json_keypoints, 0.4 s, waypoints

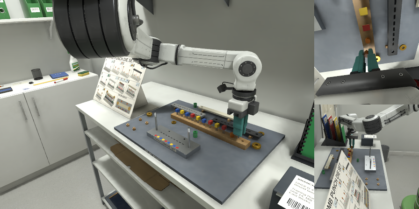R 742 -67 74, 0 0 -100, 100 -1 0, 12. Base. Camera 169 -333 443, 58 71 -40, 75 -66 -7
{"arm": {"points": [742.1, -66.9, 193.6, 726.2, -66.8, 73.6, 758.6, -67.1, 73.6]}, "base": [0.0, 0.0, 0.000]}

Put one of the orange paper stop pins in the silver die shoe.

{"arm": {"points": [650.2, 46.2, 202.2, 639.9, 46.2, 82.2, 660.3, 46.1, 82.2]}}
